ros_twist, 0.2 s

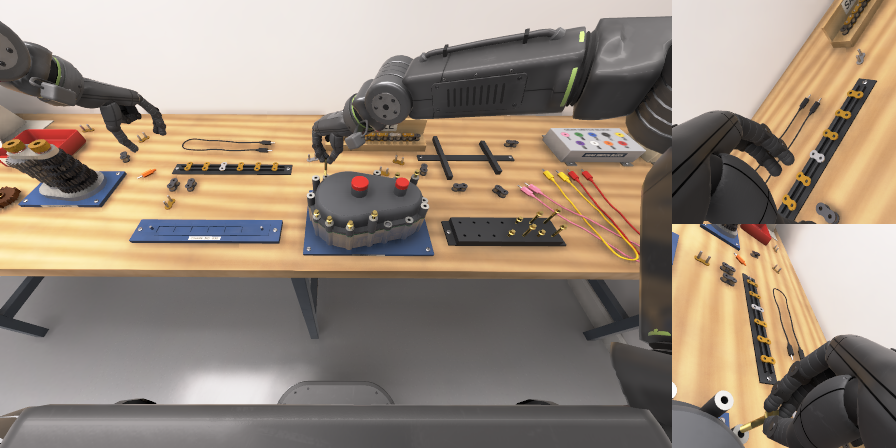R 554 22 1016, 7 10 -99, 58 80 12, 0, tips 12 32 104, 19 45 105, 6 44 105, -8 36 47, -18 35 43. L 543 362 1071, 0 -1 -100, -92 39 0, 46, tips 13 -10 104, 20 -69 105, 5 -68 105, -8 -34 55, -18 -33 50. Base. Head 0 53. Camera 128 2 1348, 60 0 -80, 0 -100 0

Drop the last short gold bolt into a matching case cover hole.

right_twist: {linear: {x: -0.002, y: -0.007, z: -0.004}, angular: {x: 0.00, y: 0.00, z: 0.00}}
right_gripper: {position: 0.000}
right_thumb: {thumb_x: 0.000, thumb_y: 0.000, thumb_z: 0.000}
right_index: {index_x: 0.000, index_y: 0.000, index_z: 0.000}
right_middle: {middle_x: 0.001, middle_y: -0.006, middle_z: -0.005}
right_ring: {ring_x: 0.000, ring_y: 0.000, ring_z: 0.000}
right_little: {little_x: 0.000, little_y: 0.000, little_z: 0.000}
left_twist: {linear: {x: 0.000, y: 0.000, z: 0.000}, angular: {x: 0.00, y: 0.00, z: 0.00}}
left_gripper: {position: 0.046}
left_thumb: {thumb_x: 0.000, thumb_y: 0.000, thumb_z: 0.000}
left_index: {index_x: 0.000, index_y: 0.000, index_z: 0.000}
left_middle: {middle_x: 0.000, middle_y: 0.000, middle_z: 0.000}
left_ring: {ring_x: 0.000, ring_y: 0.000, ring_z: 0.000}
left_little: {little_x: 0.000, little_y: 0.000, little_z: 0.000}
cmd_vel: {linear: {x: 0.000, y: 0.000}, angular: {z: 0.00}}
head: {pan: 0.00, tilt: 0.00}
